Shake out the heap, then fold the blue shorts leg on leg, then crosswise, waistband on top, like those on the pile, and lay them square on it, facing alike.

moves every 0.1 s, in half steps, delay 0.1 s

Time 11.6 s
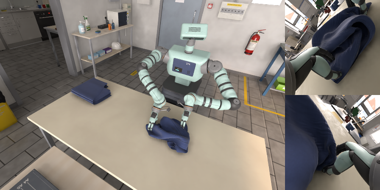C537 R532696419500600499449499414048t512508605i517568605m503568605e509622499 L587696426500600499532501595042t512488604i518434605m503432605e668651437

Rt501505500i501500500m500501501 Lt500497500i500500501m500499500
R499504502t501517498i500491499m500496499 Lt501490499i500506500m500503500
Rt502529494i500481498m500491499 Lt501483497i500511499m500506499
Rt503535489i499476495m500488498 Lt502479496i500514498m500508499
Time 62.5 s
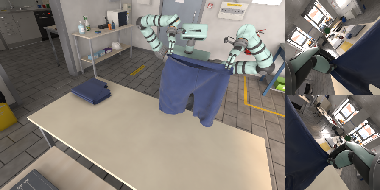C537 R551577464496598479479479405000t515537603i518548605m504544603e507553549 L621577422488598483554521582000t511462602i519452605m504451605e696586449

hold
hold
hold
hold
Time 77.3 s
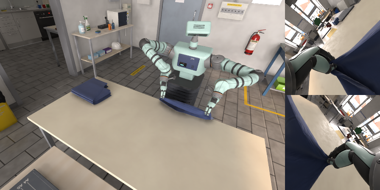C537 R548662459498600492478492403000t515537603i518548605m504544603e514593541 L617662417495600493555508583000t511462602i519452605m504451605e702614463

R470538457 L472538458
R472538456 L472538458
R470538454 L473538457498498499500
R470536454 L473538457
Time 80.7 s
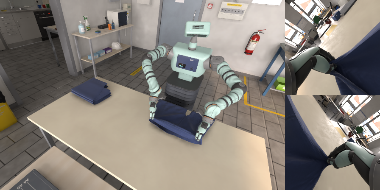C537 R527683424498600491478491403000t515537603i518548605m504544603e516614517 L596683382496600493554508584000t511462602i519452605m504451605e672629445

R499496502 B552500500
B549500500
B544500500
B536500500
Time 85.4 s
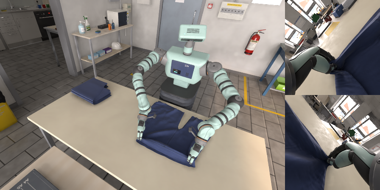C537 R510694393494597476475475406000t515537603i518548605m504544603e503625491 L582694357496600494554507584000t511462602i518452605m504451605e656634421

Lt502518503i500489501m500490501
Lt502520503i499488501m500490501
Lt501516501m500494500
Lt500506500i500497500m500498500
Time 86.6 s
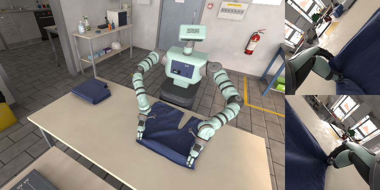C537 R510694393494597476475475406000t515537603i518548605m504544603e503625492 L582694357496600494554507584053t513494604i518429606m504428605e656634421

hold
Lt500499500
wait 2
L499476502501500498500t500501500i500499500m500499500
L498454499501502498500t500502500i500497500m500497500
L499432497501506498500
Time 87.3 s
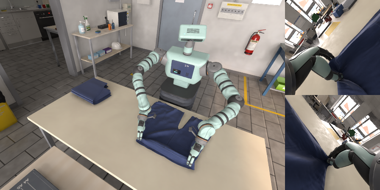C537 R510694393494597476475475406000t515537603i518548605m504544603e503625492 L582689357496600494554507584054t513494604i518428606m504427605e657632420

L504418500502510497500t500502500
L522430514503518495500
L537452528505526496500
L547466537504530498500
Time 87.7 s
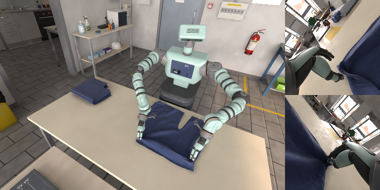C537 R510694393494597476475475406000t515537603i518548605m504544603e503625492 L586675359498600497565503576057t513496604i518426606m504425605e663625420

L551476542504532498500t500501500i500499500
L551482547504532498500
L550486551504532498500
L549488553501532498500
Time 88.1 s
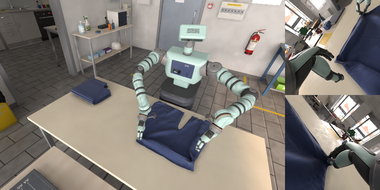C537 R510694393494597476475475406000t515537603i518548605m504544603e503625492 L598672369500600499582501558058t513496604i518425606m504425605e677621425

L546490554501532498500
L545492555503532499500
L543494559503532499500e541482524
L540498559501532498500
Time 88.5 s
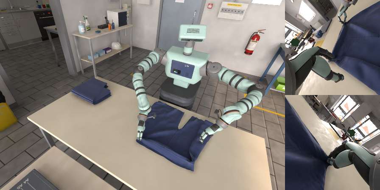C537 R510694393494597476475475406000t515537603i518548605m504544603e503625492 L608670380500600499593500536058t513496604i518425606m504425605e689617431

L537500562501532498500
L535504563503532499500
R500496504 L536506566503532499500
L536510566503534499500
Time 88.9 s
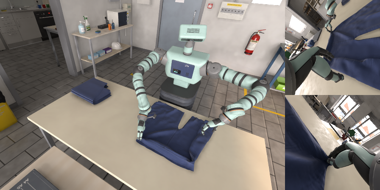C537 R510694393494597476475475406000t515537603i518548605m504544603e503625492 L616671394501600499599500513058t513496604i518425606m504425605e697613437

L538512567502534501500
L537516569500532500500
L536520570501532498500
L535522572503532499500
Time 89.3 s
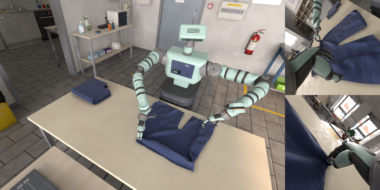C537 R510693393494597476475475406000t515537603i518548605m504544603e503625492 L624675408500600499599500488058t513496604i518425606m504425605e703608444

L535524572503530499500
L528520561501524498500
L519514545500518500500
L510506525502510501500
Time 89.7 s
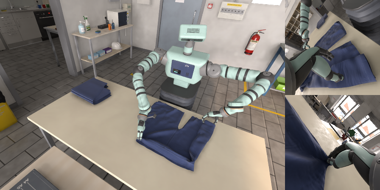C537 R510693393494597476475475406000t515537603i518548605m504544603e503625492 L629680421500600499595500469058t513496604i518425606m504425605e705604448

L503500509
hold
hold
L501504503498502499500
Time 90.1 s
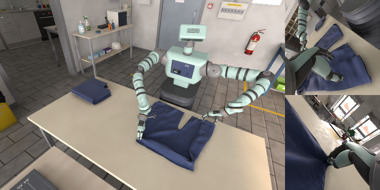C537 R510694393494597476475475406000t515537603i518548605m504544603e503625492 L630680422500600500595500468058t513496604i518425606m504425605e706604448

L500514504
L498522503500504500500
L498528503
L498530503500504500500
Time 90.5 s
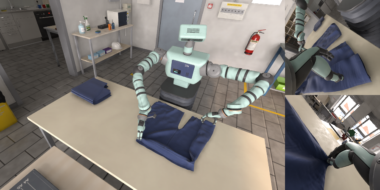C537 R510694393494597476475475406000t515537603i518548605m504544603e503625492 L630685422500600500594500466058t513496604i518425606m504425605e705608446

L497530505500506500500
L497528505e493528488
L498528503498504499500e492522490
L498522503
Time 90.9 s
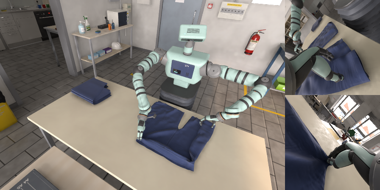C537 R510694393494597476475475406000t515537603i518548605m504544603e503625492 L629693422500600500593500462058t513496604i518425606m504425605e704614444

L498514503500502500500
L500506504500502500500
hold
hold
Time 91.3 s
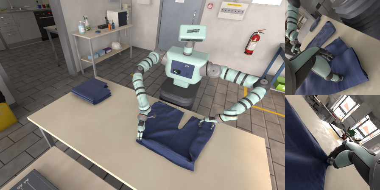C537 R510693393494597476475475406000t515537603i518548605m504544603e503625492 L629695423500600500592500461058t513496604i518425606m504425605e704616444

Lt500497500i500501500m500503500
Lt500496500i500503500m500504500
hold
Lt500499500i500499500m499500500
Lt500486499i500507500m500505499
Lt501475496i499515498m500509498
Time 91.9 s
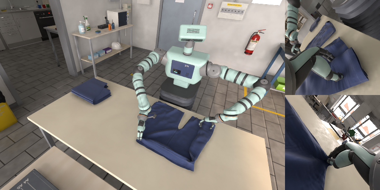C537 R510694393494597476475475406000t515537603i518548605m504544603e503625492 L629695423500600500592500461051t513491604i518427606m503429605e704616444

Lt502468493i499521497m500512498
Lt503470490i499522495m500514498
Lt501485495i500512497m500511499
Lt500499501i500504500m500508500
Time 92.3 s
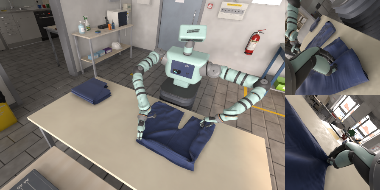C537 R510694393494597476475475406000t515537603i518548605m504544603e503625492 L629695423500600500592500461001t515461598i517449602m503444603e704616444

Lt499505504i501500501
Lt499507504i501499501m500502501
Lt499503502i500501500m500502500
Lt500499500i500502500m500503500
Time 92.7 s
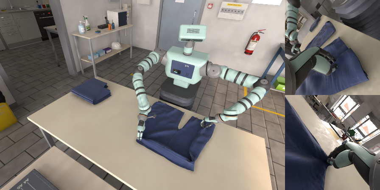C537 R510694393494597476475475406000t515537603i518548605m504544603e503625492 L629695423500600500592500461005t514466602i518449604m503448604e704616444

Lt500495499i500504500m500503500
Lt502484493i500511496m500507498
Lt503475486i499518492m501511496
Lt504474484i499519491m501511495
